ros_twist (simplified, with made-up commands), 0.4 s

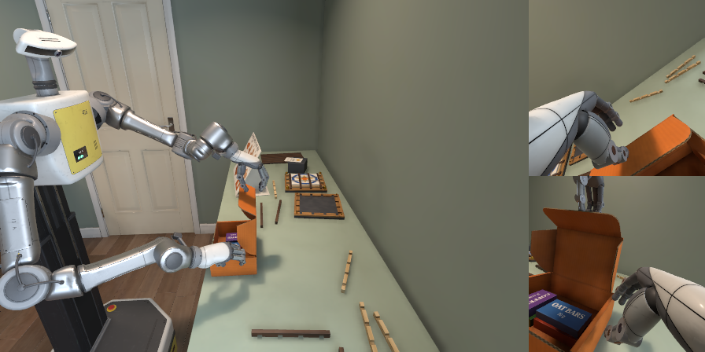R 635 -216 873, 30 49 -82, 93 5 38, 46, tips 14 20 134, 25 82 136, 6 82 135, -12 84 131. L 723 -67 1072, 8 0 -100, -100 0 -8, 36, tips 14 -24 134, 25 -77 136, 6 -77 135, -12 -78 132. Base. Camera 728 -1031 1524, 3 92 -39, 100 -5 -2

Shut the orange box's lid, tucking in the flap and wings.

right_twist: {linear: {x: -0.001, y: 0.024, z: -0.022}, angular: {x: 0.00, y: 0.00, z: 0.00}}
right_gripper: {position: 0.048}
right_thumb: {thumb_x: 0.000, thumb_y: 0.000, thumb_z: 0.000}
right_index: {index_x: 0.000, index_y: 0.000, index_z: 0.000}
right_middle: {middle_x: 0.000, middle_y: 0.000, middle_z: 0.000}
right_ring: {ring_x: 0.000, ring_y: 0.000, ring_z: 0.000}
left_twist: {linear: {x: 0.000, y: 0.000, z: 0.000}, angular: {x: 0.00, y: 0.00, z: 0.00}}
left_gripper: {position: 0.036}
left_thumb: {thumb_x: 0.000, thumb_y: 0.000, thumb_z: 0.000}
left_index: {index_x: 0.000, index_y: 0.000, index_z: 0.000}
left_middle: {middle_x: 0.000, middle_y: 0.000, middle_z: 0.000}
left_ring: {ring_x: 0.000, ring_y: 0.000, ring_z: 0.000}
cmd_vel: {linear: {x: 0.000, y: 0.000}, angular: {z: 0.000}}
